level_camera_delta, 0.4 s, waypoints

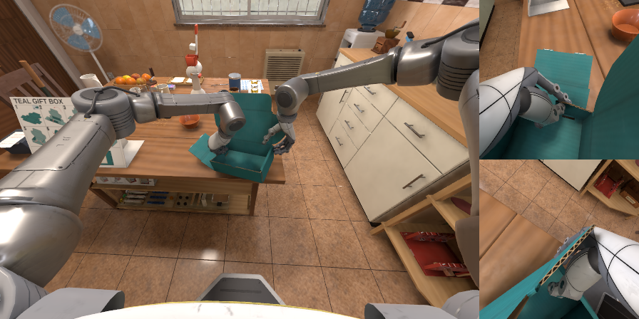R 129 450 495, -56 82 8, 82 57 -3, 44, tips 14 21 134, 24 81 135, 6 82 136, -11 81 131. L -74 512 542, 27 88 40, 92 -35 16, 0, tips 20 -57 129, 34 -62 137, 7 -47 69, -10 -33 96. Base. Head 2 47. Camera 571, 0 74 68, 100 0 0

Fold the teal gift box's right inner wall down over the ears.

R501521498500500501495t500500500i499497500m500495499r500500500 L501503501500501500501t503486492i492515495m500500500r500500500 B500500500
